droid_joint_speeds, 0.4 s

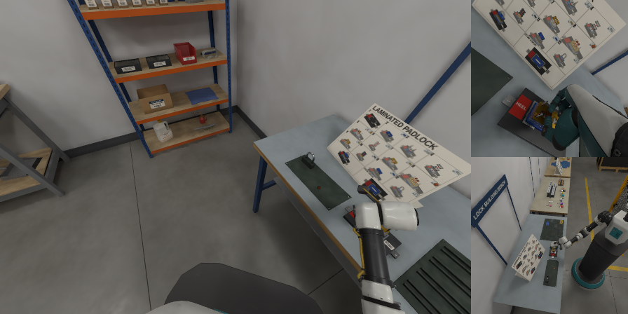R joints 9 18 95 -9 -78 48, 466 -412 46, 0 0 -100, 68 -73 0, 2, tips 18 34 106, 18 57 108, 6 45 62, -10 43 56, -22 41 51. Torso joints 441. Base. Camera 69 17 691, 66 18 -73, 26 -96 0

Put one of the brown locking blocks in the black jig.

[-0.01, 0.00, -0.01, 0.00, 0.02, 0.01, 1.00, 0.000, 0.000, 0.000, 0.000, 0.000, 0.000, 0.000, 0.000, 0.000, 0.000, 0.000, 0.000, 0.000, 0.000, 0.000, 0.000, 0.000, 0.000, 0.000]
